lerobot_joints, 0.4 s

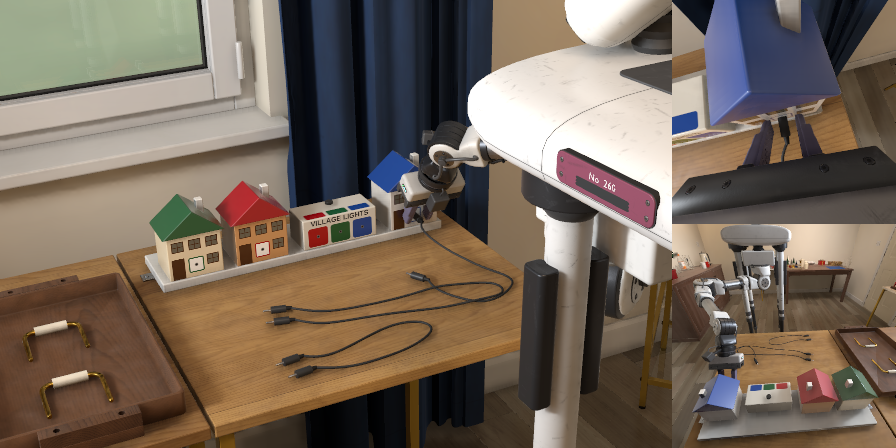R joints 58 94 -98 93 -111 55 48, 902 -120 49, 57 -3 -82, -6 -100 -1, 31. Torso joints 521. Base. Camera -672 776 878, 82 -38 -42, -44 -90 -4
{"j1.pos": 57.8, "j2.pos": 94.3, "j3.pos": -98.2, "j4.pos": 92.8, "j5.pos": -111.0, "j6.pos": 55.5, "j7.pos": 47.5, "grip.pos": 29, "t1.pos": 520.8, "forward.pos": 0.0, "left.pos": 0.0, "turn_left.pos": 0.0}

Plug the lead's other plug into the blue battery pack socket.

{"j1.pos": 58.7, "j2.pos": 95.2, "j3.pos": -97.6, "j4.pos": 94.5, "j5.pos": -110.8, "j6.pos": 56.2, "j7.pos": 48.3, "grip.pos": 29, "t1.pos": 520.9, "forward.pos": 0.3, "left.pos": 0.0, "turn_left.pos": 0.0}
